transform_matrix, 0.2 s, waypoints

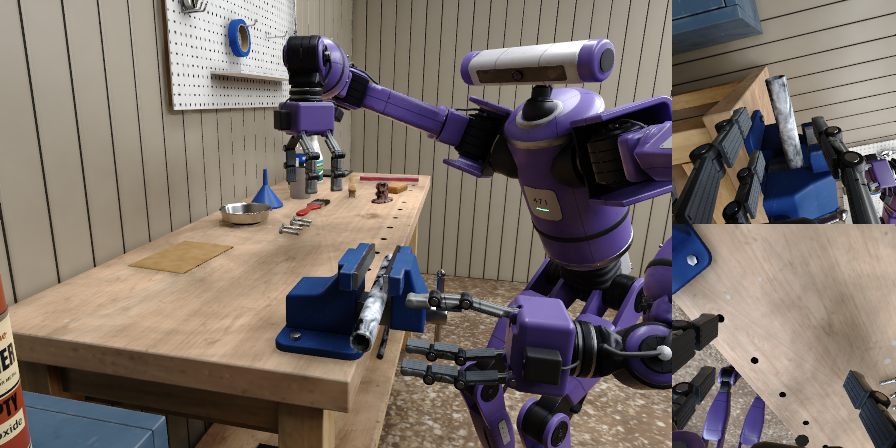R 658 -120 1061, 0 0 -100, 0 -100 0, 128. L 727 313 955, 70 -71 0, 0 0 100, 62. Camera 1099 724 1229, -50 -83 -25, -86 52 1
right matrix: 1.000 -0.002 0.000 0.658 -0.002 -1.000 0.001 -0.120 0.000 -0.001 -1.000 1.061; gripper: 0.128
left matrix: 0.710 0.003 0.704 0.727 0.704 0.002 -0.710 0.313 -0.003 1.000 0.000 0.955; gripper: 0.062

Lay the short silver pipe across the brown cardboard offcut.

right matrix: 1.000 -0.001 0.000 0.658 -0.001 -1.000 0.001 -0.119 0.000 -0.001 -1.000 1.061
left matrix: 0.709 0.002 0.705 0.734 0.705 0.002 -0.709 0.306 -0.003 1.000 0.000 0.955; gripper: 0.052
